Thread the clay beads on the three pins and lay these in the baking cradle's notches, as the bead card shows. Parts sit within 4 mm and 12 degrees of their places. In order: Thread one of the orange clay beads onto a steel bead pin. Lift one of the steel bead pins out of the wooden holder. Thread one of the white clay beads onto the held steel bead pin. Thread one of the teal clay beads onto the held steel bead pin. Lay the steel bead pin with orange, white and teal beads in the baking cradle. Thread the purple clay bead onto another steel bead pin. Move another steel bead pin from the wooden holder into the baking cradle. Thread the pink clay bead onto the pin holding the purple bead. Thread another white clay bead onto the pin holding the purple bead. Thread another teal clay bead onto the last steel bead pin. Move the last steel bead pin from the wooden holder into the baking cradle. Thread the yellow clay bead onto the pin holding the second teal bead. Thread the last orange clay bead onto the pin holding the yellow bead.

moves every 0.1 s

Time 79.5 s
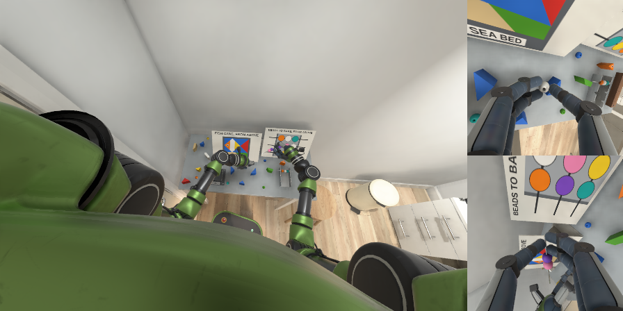C564 R561692355462564567526577442000t500493646i512508647m488508647e558655227 L521716338541589519591458499008t500514645i512487647m488490647e449655252

L507455501525504457500
L508458501525503457500
L508459502526502456500
L507462501526501456500
L507465501526500457500
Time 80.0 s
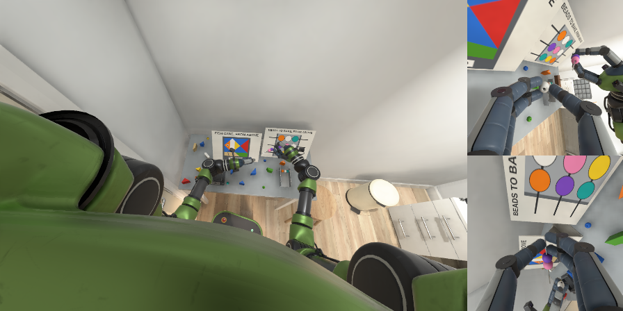C564 R561693355462564567526577441000t500493646i512508647m488508647e558655227 L526701339580547538557422476008t500514645i512487647m488490647e448654246

L508472503522499462500
L511480506517499472500
L511489506510499483500
L508495503505500491500
hold
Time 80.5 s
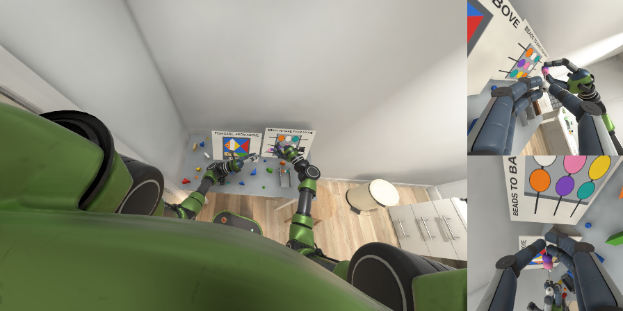C564 R561693355462564567526577441000t500493646i512508647m488508647e558655227 L530692341589506544527414458008t500514645i512487647m488490647e451655256

hold
hold
hold
hold
hold
L504500500500499500500
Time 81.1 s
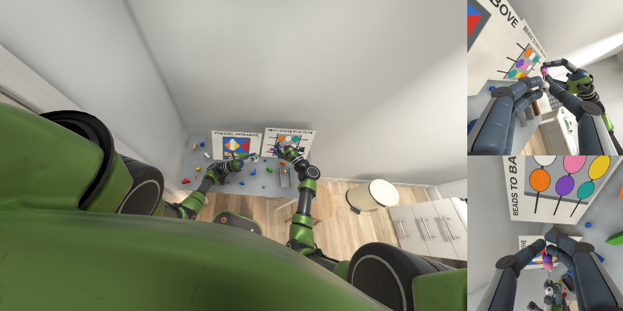C564 R561693355462564567526577441000t500493646i512508647m488508647e558655227 L530692341590505544526413457008t500514645i512487647m488490647e451655257

L507501500500498501500
L510501501
L509501502500498500500
L509500502500499500500
L508500503
